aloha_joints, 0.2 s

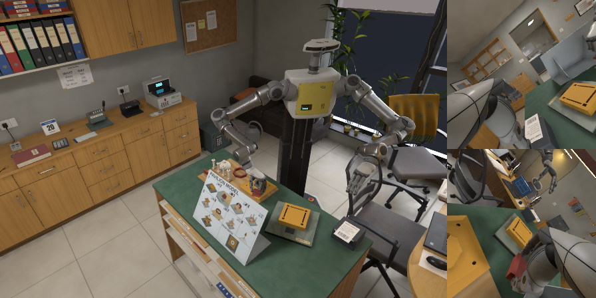R joints 3 69 -21 115 73 -42 -37, 538 -420 120, 26 -9 -96, 51 86 5, 27, tips 14 20 134, 17 77 136, 7 49 68, -11 46 61. L joints 49 44 -61 105 32 -32 36, 697 29 232, 28 -31 -91, -62 67 -42, 104, tips 9 10 133, 25 -112 135, 6 -113 135, -11 -113 131. Torso joints 914. Base. Camera 1665 -641 1183, -83 3 -56, 7 100 -5
[0.857, 0.760, -1.073, 1.824, 0.563, -0.561, 0.624, 1.00, 0.009, 0.010, 0.133, 0.025, -0.112, 0.135, 0.006, -0.113, 0.135, -0.011, -0.113, 0.131, 0.056, 1.207, -0.366, 2.004, 1.271, -0.730, -0.649, 0.26, 0.014, 0.020, 0.134, 0.017, 0.077, 0.136, 0.007, 0.049, 0.068, -0.011, 0.046, 0.061, 0.914, 0.000, 0.000, 0.000]

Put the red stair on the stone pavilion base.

[0.857, 0.760, -1.072, 1.824, 0.563, -0.559, 0.624, 1.00, 0.009, 0.010, 0.133, 0.025, -0.112, 0.135, 0.006, -0.113, 0.135, -0.011, -0.113, 0.131, 0.178, 1.109, -0.425, 1.943, 1.191, -0.754, -0.614, 0.11, 0.014, 0.036, 0.131, 0.018, 0.062, 0.132, 0.007, 0.048, 0.068, -0.011, 0.046, 0.061, 0.914, 0.000, 0.000, 0.000]
